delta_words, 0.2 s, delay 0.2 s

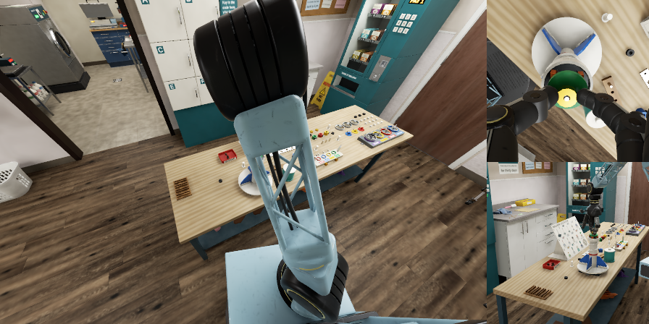R 75 586 626, 0 100 1, 30 -1 95, 21, tips 0 -24 175, 30 108 170, 0 20 178, -30 95 176. Base. Camera 877, 0 74 68, 100 0 0

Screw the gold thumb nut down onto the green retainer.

R right 5 up 1 near 1 cw 46 close 15t500513496i500500500m500480492r500500500 B500500500
